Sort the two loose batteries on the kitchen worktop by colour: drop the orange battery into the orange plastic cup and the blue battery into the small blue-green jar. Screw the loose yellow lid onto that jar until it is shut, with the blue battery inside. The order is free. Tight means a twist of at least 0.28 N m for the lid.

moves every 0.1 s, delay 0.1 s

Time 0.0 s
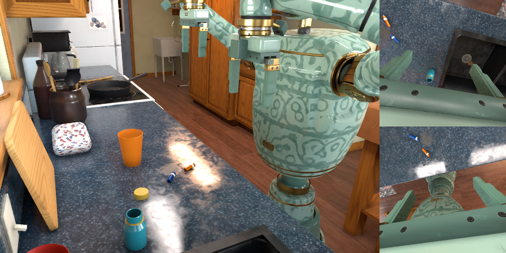C522 R504531487500600499457501590110e503496557 L534543402499600500543500409110e597508374

hold
L499502504500502500500
L494511517499509499500e489499504
L488526539497520499500e475497511
L486542562497531499500e462500517
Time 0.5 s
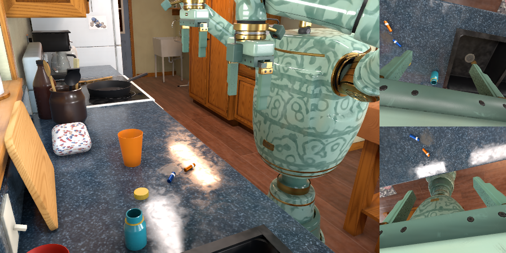C522 R504531487500600500457500590110e503496557 L531549410500600497528497404110e591508377

L491553577498540499500e454504522
R501499501 L501556582501545499500e452508526
L512551575504543500500e459509526
L516539558505534500500e471508520
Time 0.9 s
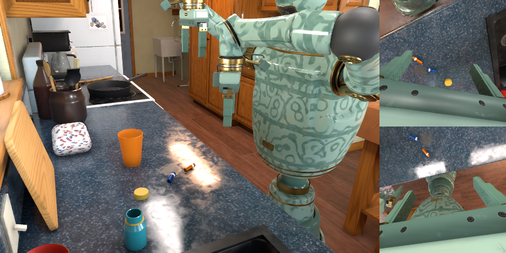C522 R504531487500600500457501590110e503496557 L529573444500600496465497406110e571510388

L512522534504521500500e484505512
L506508513e495503503
hold
L501499500501500500500
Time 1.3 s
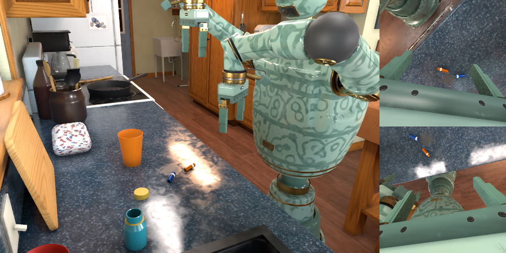C522 R504531487500600499457501590110e503496557 L533579452500600499449499414110e567511391

hold
L497500500500502500460
L488501499500511500460
L475504497501522500460
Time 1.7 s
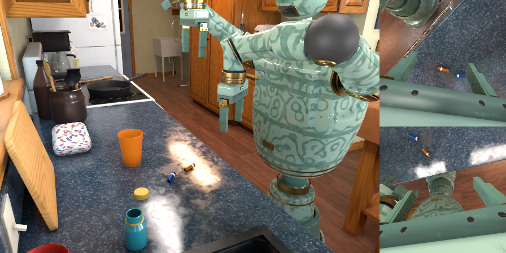C522 R504531487500600499457501590110e503496557 L530579452500600500442500418070e566513391

L458511494501535500476
L446519493501543501500
L443528493501544501500
L445535492500541502500
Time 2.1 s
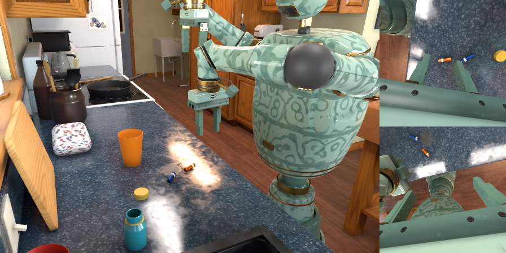C522 R504531487500600500457500590110e503496557 L509587449501600501406502465046e556530396

L450542493500539502500
L457545494500536502500
L469538496500528502500
L481527497500518502500
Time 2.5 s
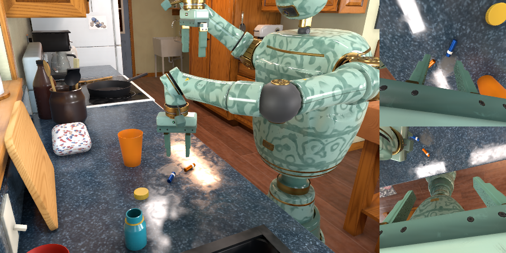C522 R504531487500600500457501590110e503496557 L490605446502600501402502517046e549548406

L491514499500509502500
hold
hold
hold
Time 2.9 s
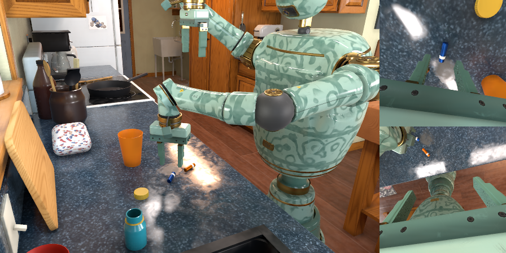C522 R504531487500600499457501590110e503496557 L488608446501600500403500525046e549552408

hold
hold
L500499500
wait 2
L500506499
L500514498
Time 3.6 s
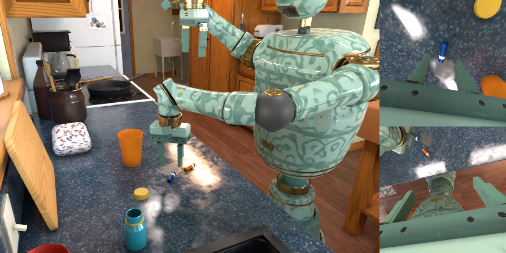C522 R504531487500600499457501590110e503496557 L487609446500600500403500525046e549552408

L499522497
L499526498
L500521499
L500512500
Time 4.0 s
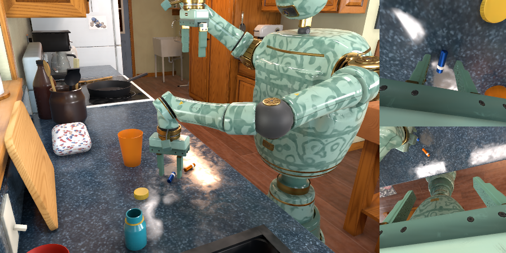C522 R504531487500600499457501590110e503496557 L487619444501600500403500525046e549558409

hold
hold
L501499500500500501460
L501500500500499500460
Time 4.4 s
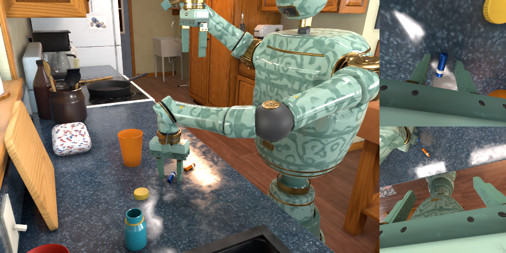C522 R504531487500600499457501590110e503496557 L487620444500600500403500525031e550559409

L500500500500499500469
L500500500500500500500
hold
hold
L501488500
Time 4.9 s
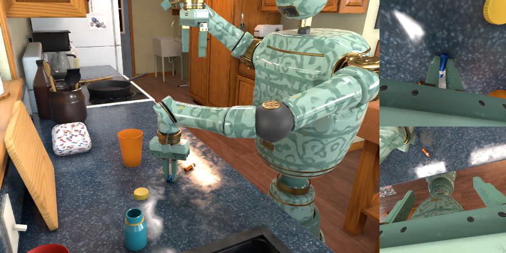C522 R504531487500600499457501590110e503496557 L487621444500600500403500525012e549559409

L500476498499501501500
L497468492495503506500
L494466485490505511500
L490471476485509515500
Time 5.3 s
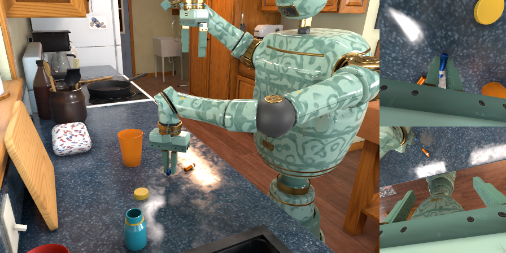C522 R504531487500600499457501590110e503496557 L486610442493600495404495528012e550552405

L487477469481510519500
L487481466479510520500
L486482465478510519500
L486483464477510518500
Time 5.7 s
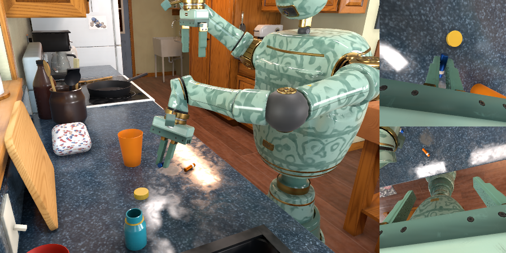C522 R504531487500600499457501590110e503496557 L480600428464588470413480546012e555548397

L486485463476509518500
L487486463475508518500
L487487464475507517500
L488489466474506516500
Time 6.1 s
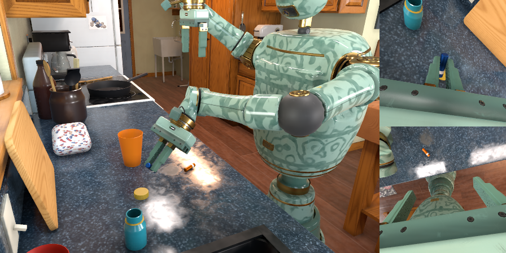C522 R504531487500600499457501590110e503496557 L474593412439560449426480564012e560549391

L489490467473505516500
L490492469473504516500e504508497
L491493472475503516500e500507501
L494495479479502513500
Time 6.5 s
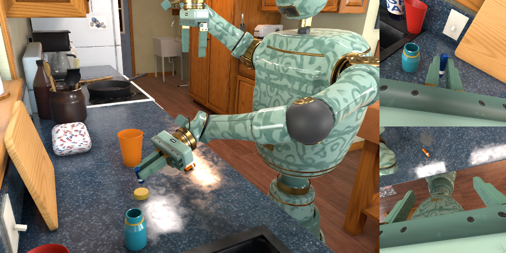C522 R504531487500600499457501590110e503496557 L470589398425521437435493575012e561552389

L497496487485501508500
L499498494493500504500
hold
hold
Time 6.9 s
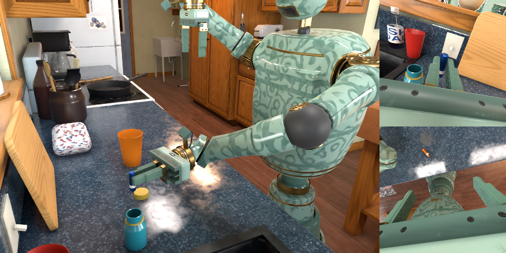C522 R504531487500600499457501590110e503496557 L468588393423501436436500577012e561554390

L500499501500500500500
L501499499
L503499490
L505499481
L507501472
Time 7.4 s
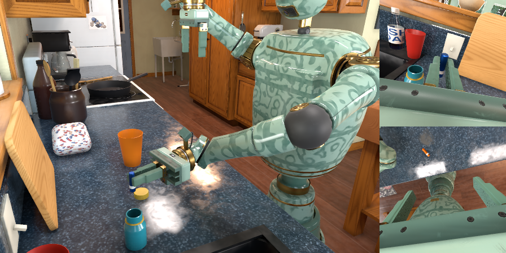C522 R504531487500600499457501590110e503496557 L469588390423501436436500577012e563553388

L508504467
L506510476
L504515489
L502515497e498506503
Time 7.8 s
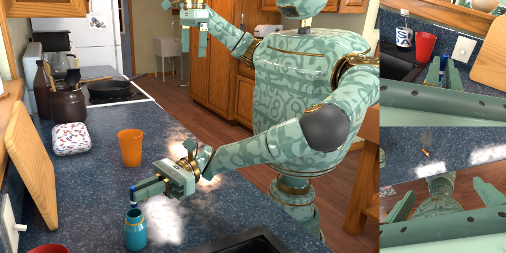C522 R504531487500600499457501590110e503496557 L472591378423501436436499577012e567554384

L501510501
L500504501
L500501500500500500514
hold
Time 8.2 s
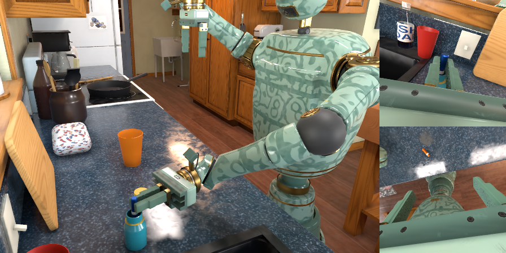C522 R504531487500600499457501590110e503496557 L472595378423501436436500577015e566555385

L501500501
hold
hold
hold
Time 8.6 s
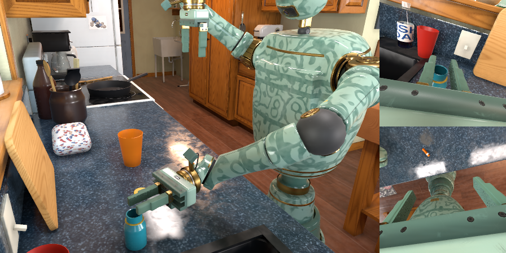C522 R504531487500600499457501590110e503496557 L472595378423501436436500577026e566555385

R500509493500495500460 L505492504
R499522485500491500460 L510485507
R499537478500488500460 L511483508
R499548475500486500468 L510485508
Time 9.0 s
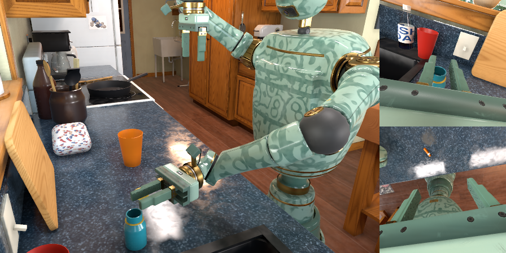C522 R504538483500600500449500586065e500501552 L475591380423501436436500577026e569553383

R499555477500486500500 L506491505
R498557480500488500500
R499559482499490500500
R500560484499491501500
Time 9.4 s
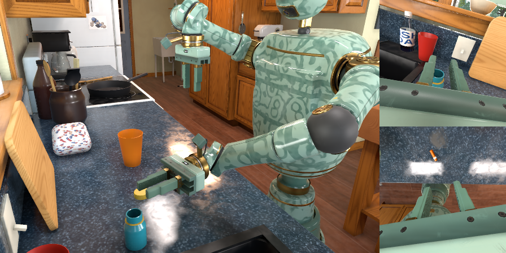C522 R503563472500600500433500575042e494514543 L477588382423501436436500577026e570552382

R500560486499492501500
R500560487500492500500
R499560489500493500500e495538487
R499558490499494500500
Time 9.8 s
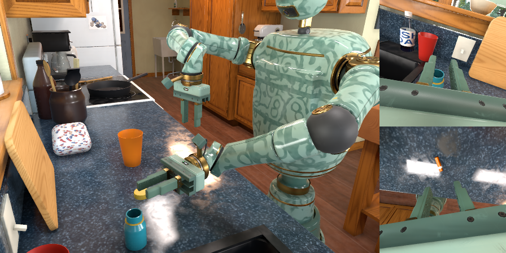C522 R503589466500600501425500566042e491529536 L477588382423501436436500577026e570552382

R500547493499495500500
R500532495499496501500
R501516498
hold
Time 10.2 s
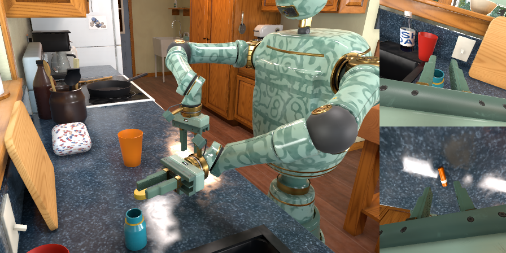C522 R502608463500600500420500560042e491538533 L477588382423501436436500577026e570552382

R500500501500500500500
hold
hold
R500507500
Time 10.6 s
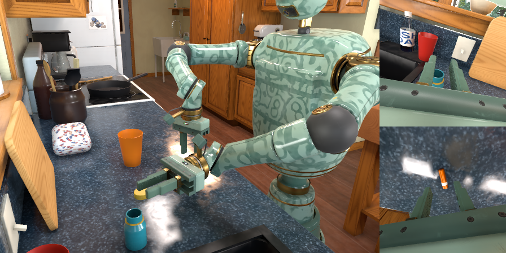C522 R502608463500600500420500560042e491538533 L477588382423501436436500577026e570552382

R500515500
R499522501500501500500
R499526501
R500520501
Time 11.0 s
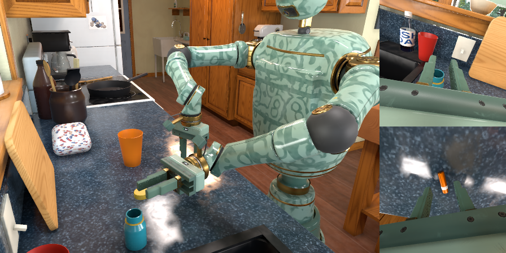C522 R502616463500600500421500561042e491544532 L477588382423501436436500577026e570552382

R501512501
R500505500
hold
hold
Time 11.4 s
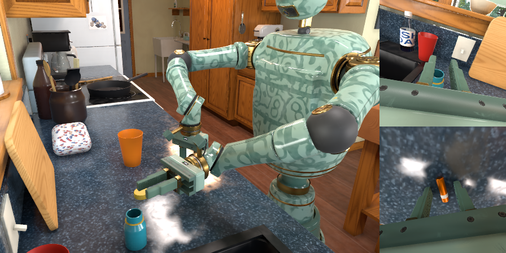C522 R502621463500600500421500561042e492546532 L477588382423501436436500577026e570552382

R501499501500500500460
R501499501500500500460
R500499500500500500473
hold
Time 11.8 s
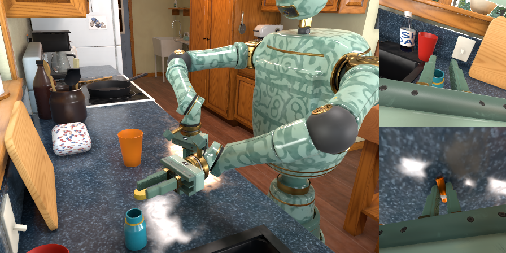C522 R502621463500600500421500561013e492546532 L477588382423501436436500577026e570552382

hold
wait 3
R501499501
hold
hold
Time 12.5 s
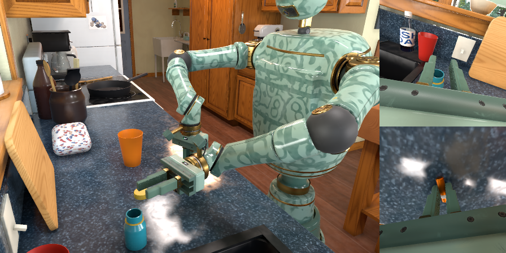C522 R502621463500600500421500561012e492546532 L477588382423501436436500577026e570552382

hold
R500487500
R498473500500502500500
R489459502500508500500
R479450505500515500500
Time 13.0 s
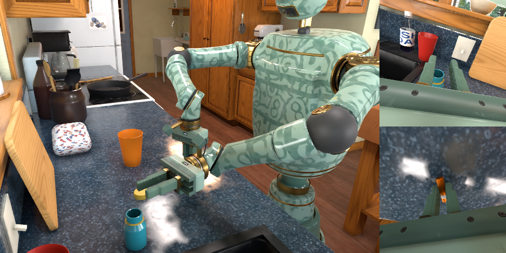C522 R501613464500600500423500563012e491539534 L477588382423501436436500577026e570552382

R467450508500521500500e499475512
R457455510501526500500e500480512
R450462510500529500500
R446468510500530500500
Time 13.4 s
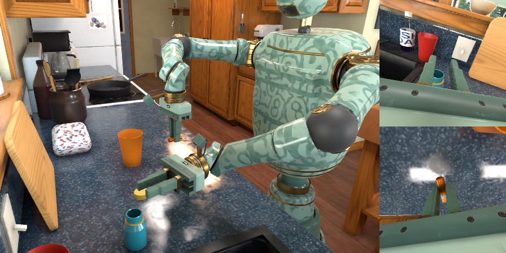C522 R484592467500600500449500586012e491529539 L477588382423501436436500577026e570552382

R443475512500531501500
R444481512501532501500
R454489510501528501500
R468495507500521502500
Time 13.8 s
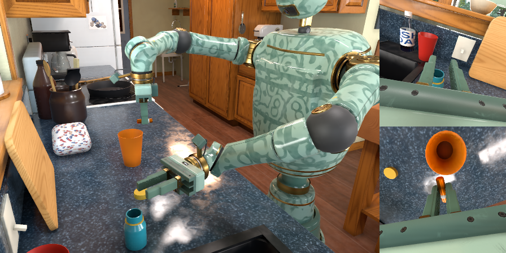C522 R460581472501600500494500600012e492526536 L477588382423501436436500577026e570552382

R483499504500512502500
hold
hold
hold
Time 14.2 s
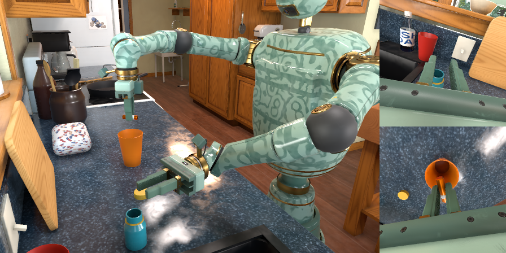C522 R454581473500600500509500600012e492527535 L477588382423501436436500577026e570552382

R500506500
R500514500
R500522500
R500527501
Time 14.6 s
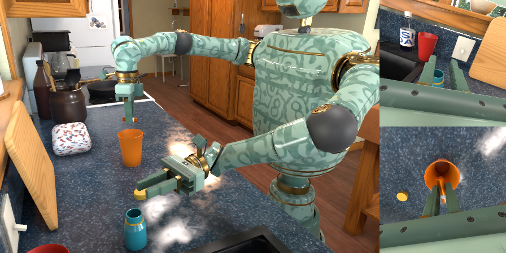C522 R454585473500600500509500600012e492530535 L477588382423501436436500577026e570552382

R501529501
R501528500
R501528500
R501526500
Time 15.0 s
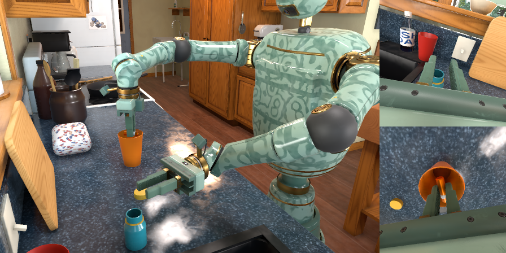C522 R454598473500600500509500600012e491537535 L477588382423501436436500577026e570552382

R501521500
R501514500
R501507501
R500501501500500500511
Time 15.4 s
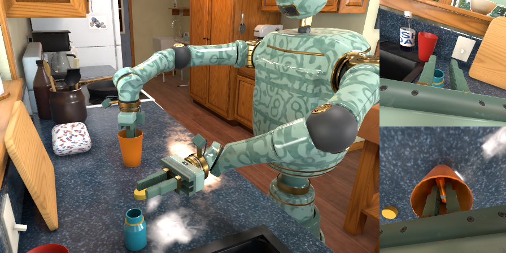C522 R454607473500600500509500600012e491541534 L477588382423501436436500577026e570552382

hold
hold
hold
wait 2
R501488500 L499500511502502496540
